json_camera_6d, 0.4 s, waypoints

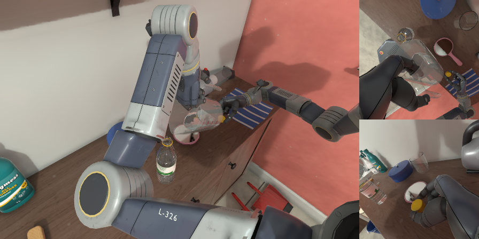R 173 -5 893, -49 83 -29, -86 -40 31, 14, tips 15 25 125, 15 64 125, 7 45 62, -10 43 56, -22 41 51. L 60 -80 588, 62 1 78, 45 -82 -35, 42, tips 16 -18 124, 24 -75 125, 7 -75 125, -10 -43 56, -22 -42 50. Camera 696, 7 -71 -70
{"right": {"position": [0.173, -0.005, 0.893], "rotation": [-0.145, -0.398, -0.906, -0.862, -0.398, 0.313], "gripper": 0.014, "thumb": [0.015, 0.025, 0.125], "index": [0.015, 0.064, 0.125], "middle": [0.007, 0.045, 0.062], "ring": [-0.010, 0.043, 0.056], "little": [-0.022, 0.041, 0.051]}, "left": {"position": [0.060, -0.080, 0.588], "rotation": [-0.636, -0.573, 0.517, 0.453, -0.820, -0.350], "gripper": 0.042, "thumb": [0.016, -0.018, 0.124], "index": [0.024, -0.075, 0.125], "middle": [0.007, -0.075, 0.125], "ring": [-0.010, -0.043, 0.056], "little": [-0.022, -0.042, 0.050]}}

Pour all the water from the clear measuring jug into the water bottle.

{"right": {"position": [0.173, -0.005, 0.893], "rotation": [-0.145, -0.397, -0.906, -0.862, -0.398, 0.313], "gripper": 0.001, "thumb": [0.016, 0.042, 0.120], "index": [0.018, 0.046, 0.119], "middle": [0.007, 0.045, 0.062], "ring": [-0.010, 0.043, 0.056], "little": [-0.021, 0.041, 0.051]}, "left": {"position": [0.052, -0.078, 0.580], "rotation": [-0.637, -0.576, 0.512, 0.420, -0.817, -0.396], "gripper": 0.027, "thumb": [0.019, -0.052, 0.114], "index": [0.022, -0.057, 0.121], "middle": [0.005, -0.056, 0.119], "ring": [-0.011, -0.042, 0.056], "little": [-0.021, -0.041, 0.051]}}
